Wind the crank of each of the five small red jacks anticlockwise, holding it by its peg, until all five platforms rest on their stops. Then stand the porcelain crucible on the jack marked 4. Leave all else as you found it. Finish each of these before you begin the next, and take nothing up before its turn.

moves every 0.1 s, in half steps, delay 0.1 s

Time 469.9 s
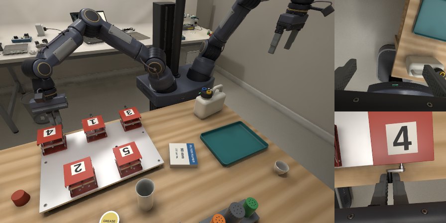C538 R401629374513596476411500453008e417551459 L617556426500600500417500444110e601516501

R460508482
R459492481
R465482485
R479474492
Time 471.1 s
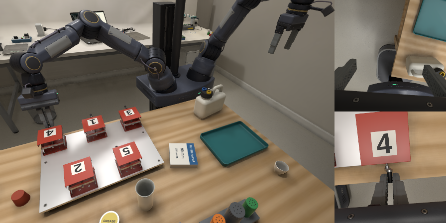C538 R397622372512596475411499454008e418549459 L616555426500600500417500444110e601516501

hold
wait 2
R509504508502500496518
hold
hold
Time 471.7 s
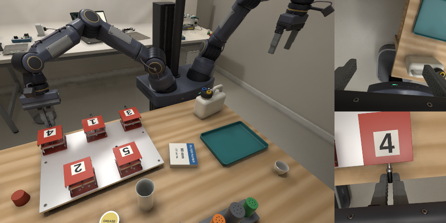C538 R397622372512596474411499454008e418549459 L616555426500600500417500444110e601516501

hold
hold
R501500504500500500500
R501486501
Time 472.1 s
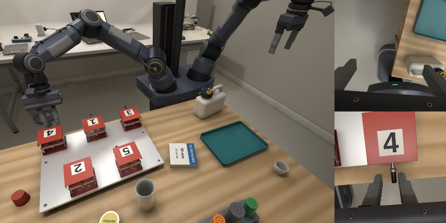C538 R398623373513596475411500454026e418549459 L616555426500600500417500444110e601516501

R501462501
R510450494
R524452479
R545464460
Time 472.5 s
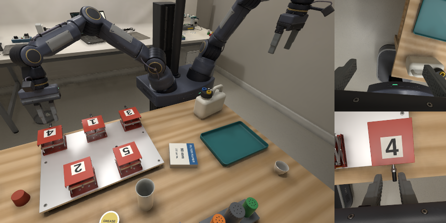C538 R401614371512596475411500454026e421546458 L616555426500600500417500444110e601516501

R561478443
R570490435
R573496432
R575496431e518504439
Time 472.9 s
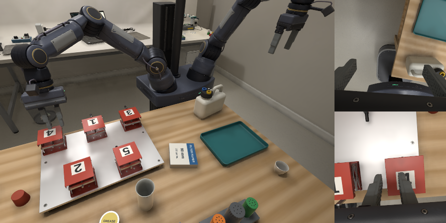C538 R415611357513596476411500454026e424545448 L616555426500600500417500444110e601516501

R574496429e521508436
R569502433e518514439
R567510437
R557524449
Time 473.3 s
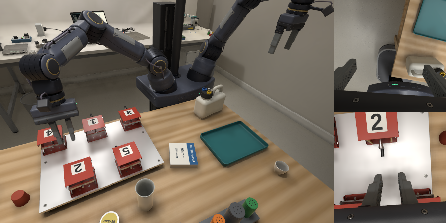C538 R431612341513596476411500454026e428548434 L616555426500600500417500444110e601516501

R533540471
R516554488
R504562499
R500558503
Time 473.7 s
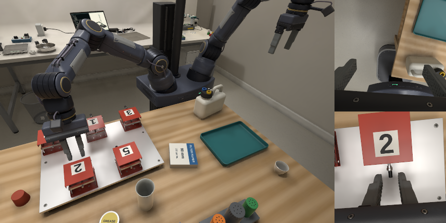C538 R436624337513596476411500454026e427554429 L616555426500600500417500444110e601516501

R500542503
R501524504
R500508503
hold
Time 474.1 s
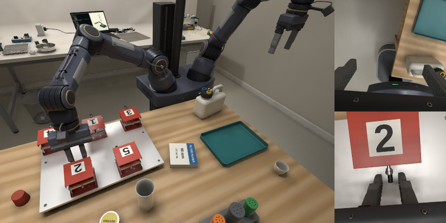C538 R436631337513596475411500454026e426557428 L616555426500600500417500444110e601516501

hold
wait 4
R498498504
hold
hold
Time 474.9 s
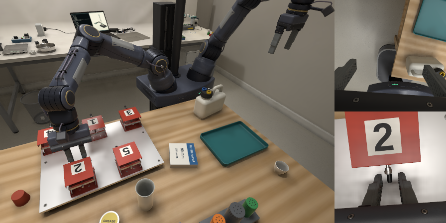C538 R435631337513596475411500454026e426557428 L616555426500600500417500444110e601516501

R501496501
R501496501500500500482
hold
hold
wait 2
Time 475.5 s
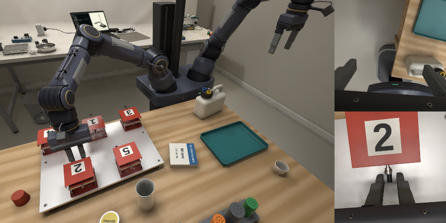C538 R435631337513596476411500454008e426557428 L616555426500600500417500444110e601516501

hold
R494498500
R483496493500500500497
R475492487500500500506
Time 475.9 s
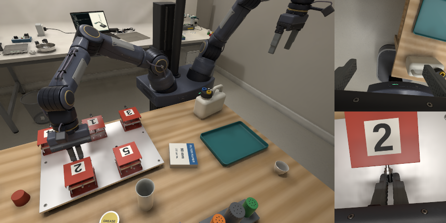C538 R434631337513596476411500453007e426558428 L617555426500600500417500444110e601516501

R472484487
R479476489
R489468494
R501466501
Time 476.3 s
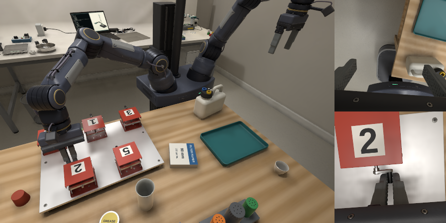C538 R431627335513596477412501453008e427559426 L616555426500600500417500444110e601516501

R515466508
R529474514
R541484522
R547502525
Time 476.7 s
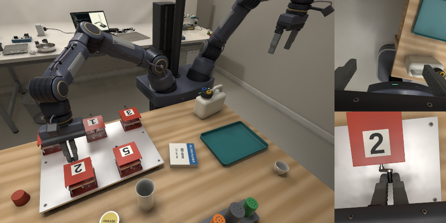C538 R435621337511596475411499454008e427553429 L616555426500600500417500444110e601516501

R538516522e504488507
R527522516
R516526509
R503528503
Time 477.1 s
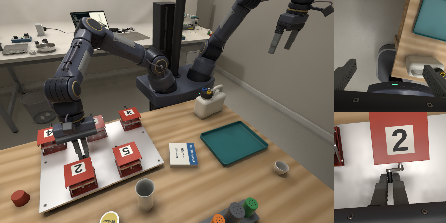C538 R440626339512596475411499454008e428552431 L616555426500600500417500444110e601517501

R492528497
R478524490
R466512482
R456500478
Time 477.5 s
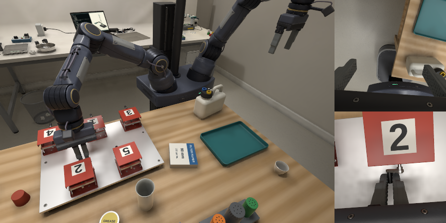C538 R437632338514596477412502453008e426557428 L617556426500600500417500444110e601517501

R457484479
R471476486
R482472492
R493470498
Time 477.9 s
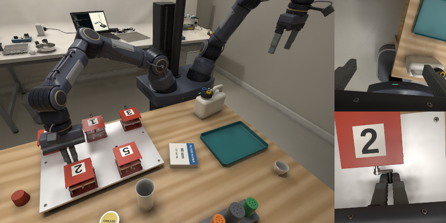C538 R431628335513596477412501453008e427559426 L616555426500600500417500444110e601517501

R505466503
R516468509
R526472514
R529484517
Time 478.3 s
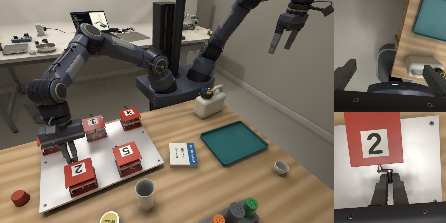C538 R433622336512596475411499454008e427554428 L616555426500600500417500444110e601517501

R525496516
R515502511
R509502508
hold
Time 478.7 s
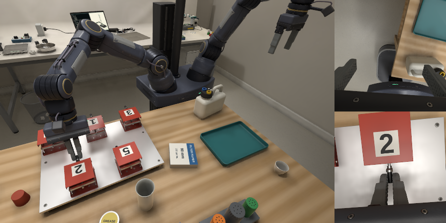C538 R436622337512596475411499454008e428553430 L616555426500600500417500444110e601517501

hold
R509502508501498499518
hold
hold
hold
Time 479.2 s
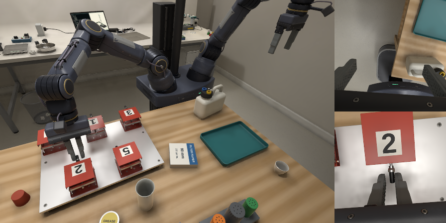C538 R437622338512596475412499453026e428553430 L617556426500600500417500444110e601517501

R500496503
R500478503
R504460504
R521458511
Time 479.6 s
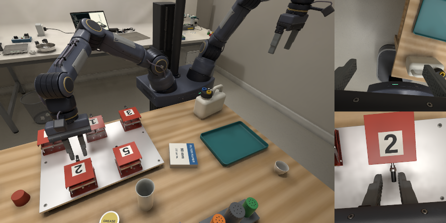C538 R437618338512596475412499453026e428551430 L616555426500600500417500444110e601517501

R540468521
R560478535e518456524
R575488543e522450528
R582498544
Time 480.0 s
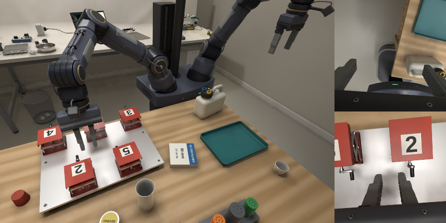C538 R447613343512596475412499453026e431545434 L616555426500600500417500444110e601517501

R581506543
R560516535
R536526522
R518540511
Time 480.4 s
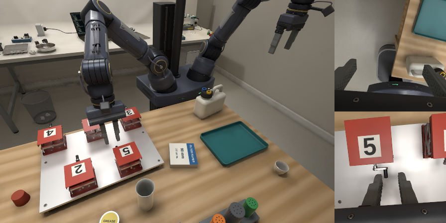C538 R463617351512596475412499453026e435537438 L616555426500600500417500444110e601516501

R507548505
R501544501
R500530503
R500514503
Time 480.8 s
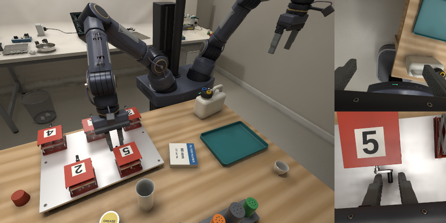C538 R463626352512596476412500453026e433541435 L616555426500600500417500444110e601516501

hold
hold
hold
R500496503500500500482
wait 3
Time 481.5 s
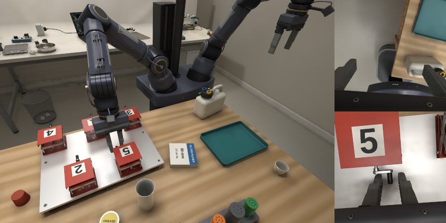C538 R463627352513596476412500453026e433541435 L616555426500600500417500444110e601516501

hold
hold
hold
hold
hold
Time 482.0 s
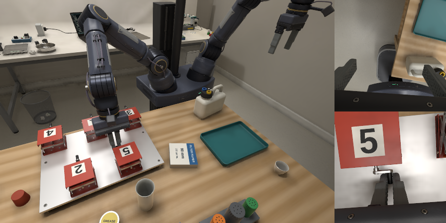C538 R463627352513596476412500453008e433541435 L616555426500600500417500444110e601516501

hold
R500492503500500500497
R500480503
R507470507
R518468514
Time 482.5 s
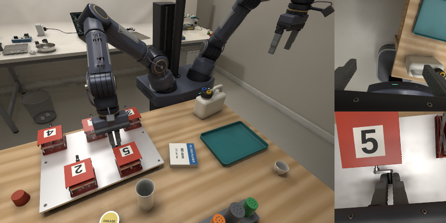C538 R464625352512596476412500453008e433541435 L616556426500600500417500444110e601517501

R530478519
R541492525500500497503
R545506527502500496497
R537518523
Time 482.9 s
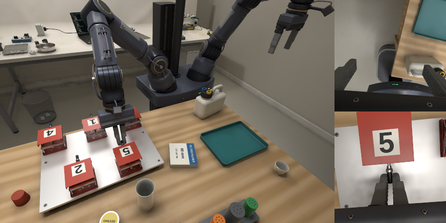C538 R470622355512596475411499454007e436536438 L616555426500600500417500444110e601516501

R525526516e505502490
R509530508501500499497
R496528501
R482526495
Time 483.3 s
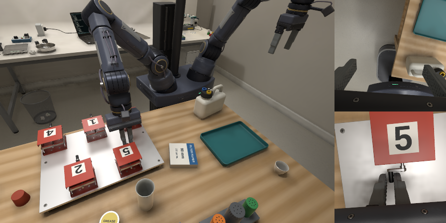C538 R472628356512596475411499454009e436537435 L616555426500600500417500444110e601517501

R474520489
R461508484
R459492481
R463482482499500501497
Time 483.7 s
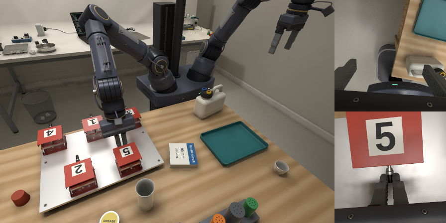C538 R466631353513596476412501453008e433542434 L616555426500600500417500444110e601517501

R476476492
R487472498
R500470503499502501506
R511468509
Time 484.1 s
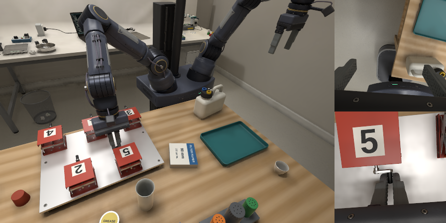C538 R463626352513596476412500453008e433541436 L616556426500600500417500444110e601517501

R525470516
R538480522
R545498527
R541512525
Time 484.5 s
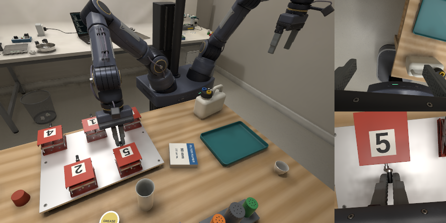C538 R469622355512596474411499454008e436536438 L616555426500600500417500444110e601516501

R529520517
R518526511
R505528506
R492528500
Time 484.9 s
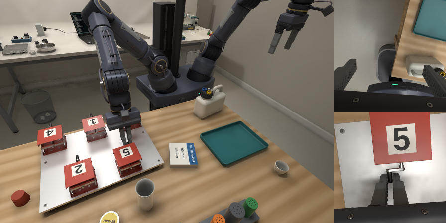C538 R472627356512596475411499454008e436537436 L616555426500600500417500444110e601517501

R479524492
R465516485
R456504480
R454488479e494506500
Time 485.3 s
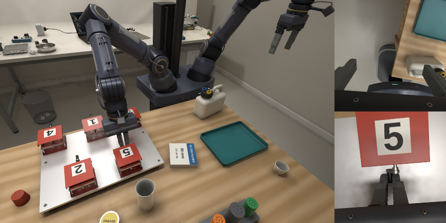C538 R467631354513596476412501453007e433542434 L617556426500600500417500444110e601517501

R468478485
R481474493
R493472498
R504468504
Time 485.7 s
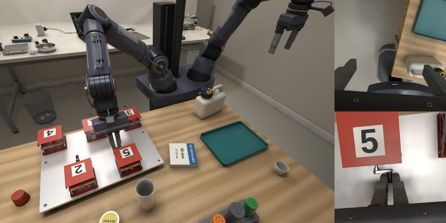C538 R463627352513596476412501453008e433541435 L616555426500600500417500444110e601517501

R515470511
R525474516
R530484519
R526496517
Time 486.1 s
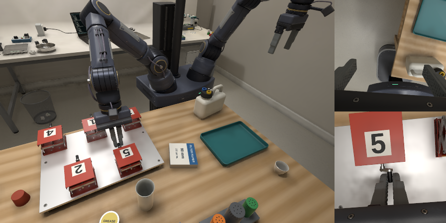C538 R466622353512596475411499454008e435537437 L616555426500600500417500444110e601516501

R519502512
hold
hold
hold
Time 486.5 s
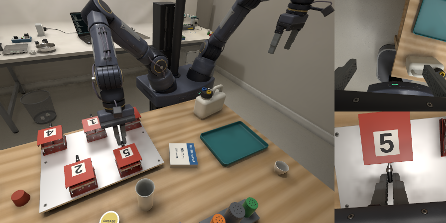C538 R468621354512596475411499454008e436536438 L616555426500600500417500444110e601517501

R509504508501498499518
hold
hold
hold
hold
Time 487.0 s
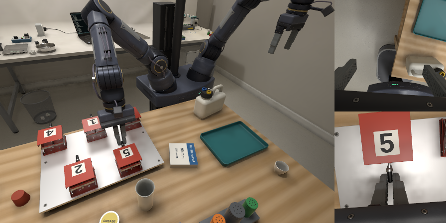C538 R469622354512596475412499453019e437536437 L616556426500600500417500444110e601517501

hold
R498494504
R500474503
R505452506500500500540
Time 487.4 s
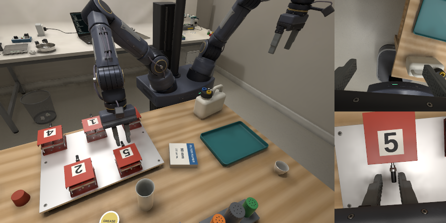C538 R469620355513596476412500453026e437535438 L616555426500600500417500444110e601517501

R524446521499500499540
R545454538497500497540
R563470553495500497540
R576484564495500497534e560442546
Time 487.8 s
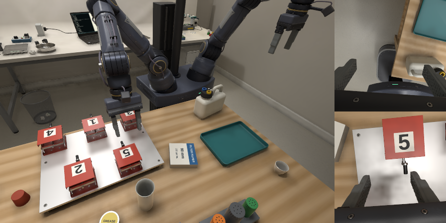C538 R478611362514595473412500453066e443526446 L616555426500600500417500444110e601517501

R576492564e566448541
R572494559497500497500e550464535
R569496559497500497500e517484531
R573496564497500497500e490498525
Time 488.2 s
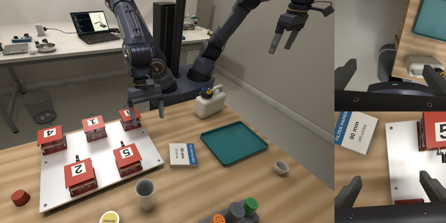C538 R492610374515595471411500454100e453518453 L617556426500600500417500444110e601517500

R579494561496500498500e489502515
R589494555495500497500
R598496541
R602496521497498497500
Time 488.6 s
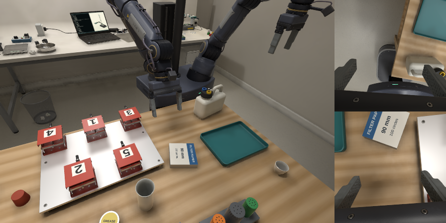C538 R513609387516593468411500454100e457516456 L616555426500600500417500444110e601517500

R603498502495498497500
R603498483495500497500
R598496466495500497500
R595496453495500497500
